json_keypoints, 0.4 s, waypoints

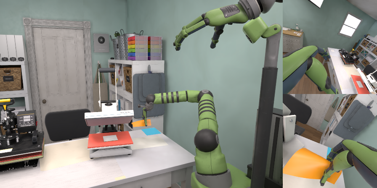R 119 -876 158, -1 -9 -100, -23 -97 9, 38, tips 17 -3 144, 23 52 144, 7 48 146. L 350 21 714, 3 -77 -64, -100 -4 0, 118, tips 15 27 141, 23 -110 144, 6 -110 144. Camera 758 545 681, -38 -90 -18, -92 39 0
{"right": {"points": [120.4, -864.8, 277.4, 125.3, -847.6, 155.2, 112.1, -903.6, 160.5], "thumb": [17.1, -2.8, 144.5], "index": [23.1, 52.3, 144.4], "middle": [6.6, 47.7, 146.3]}, "left": {"points": [345.8, 113.2, 790.3, 280.8, 18.1, 713.5, 418.7, 23.9, 713.6], "thumb": [15.1, 27.5, 140.9], "index": [23.2, -110.2, 143.8], "middle": [6.1, -110.3, 143.7]}}

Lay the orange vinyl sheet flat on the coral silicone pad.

{"right": {"points": [140.8, -768.5, 304.4, 148.4, -753.2, 182.5, 126.2, -804.0, 187.4], "thumb": [16.9, -1.8, 144.6], "index": [22.9, 51.0, 143.2], "middle": [6.7, 47.7, 146.1]}, "left": {"points": [345.9, 113.5, 790.2, 280.9, 18.4, 713.5, 418.9, 24.2, 713.6]}}
